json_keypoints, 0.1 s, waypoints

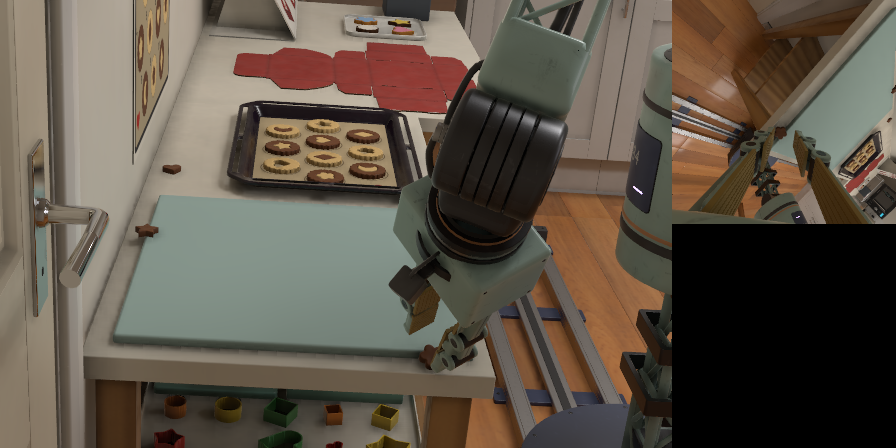R 523 611 849, 0 -60 -80, 55 -66 51, 38. Camera 685 1638 1399, -4 -92 -39, -100 2 7
{"arm": {"points": [522.5, 683.9, 944.9, 506.7, 630.7, 834.6, 538.8, 592.0, 864.0]}}

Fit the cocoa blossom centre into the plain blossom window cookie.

{"arm": {"points": [522.2, 683.8, 943.1, 500.7, 625.6, 836.3, 543.8, 594.6, 860.5]}}
